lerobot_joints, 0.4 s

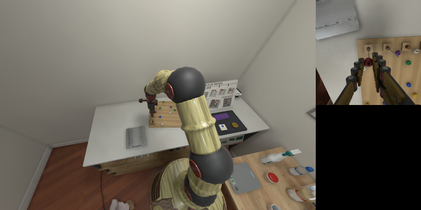R joints -13 15 27 95 0 43 114, 574 125 995, 1 0 -100, 98 -18 1, 20. Torso joints 262. Base. Head -11 50. Camera 52 178 1748, 62 -12 -77, -19 -98 0
{"j1.pos": -13.0, "j2.pos": 15.0, "j3.pos": 27.0, "j4.pos": 94.9, "j5.pos": -0.3, "j6.pos": 42.5, "j7.pos": 113.8, "grip.pos": 15, "t1.pos": 262.0, "forward.pos": 0.0, "left.pos": 0.0, "turn_left.pos": 0.0, "pan.pos": -11.0, "tilt.pos": 50.5}

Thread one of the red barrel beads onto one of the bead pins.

{"j1.pos": -13.1, "j2.pos": 17.6, "j3.pos": 28.8, "j4.pos": 94.2, "j5.pos": -0.2, "j6.pos": 38.6, "j7.pos": 113.8, "grip.pos": 11, "t1.pos": 261.9, "forward.pos": 0.0, "left.pos": 0.0, "turn_left.pos": 0.0, "pan.pos": -11.0, "tilt.pos": 50.5}
